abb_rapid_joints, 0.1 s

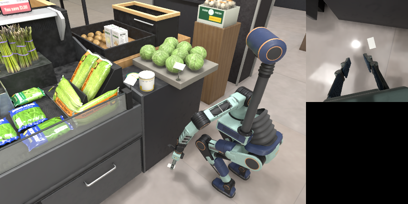R joints -79 94 -24 92 125 20 112, 296 340 152, 14 7 -99, 40 -91 -1, 50. Torso joints 30. Camera -410 1216 1584, 60 -55 -58, -67 -74 0
MoveAbsJ [-78.7,93.9,-24.4,92.0,124.7,20.5,112.3], vmax, fine, tool0;
g_MoveTo 50.4;
Set_torso [29.8];

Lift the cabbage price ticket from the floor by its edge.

MoveAbsJ [-79.0,93.0,-24.6,93.0,124.6,20.7,112.2], vmax, fine, tool0;
Set_torso [14.1];
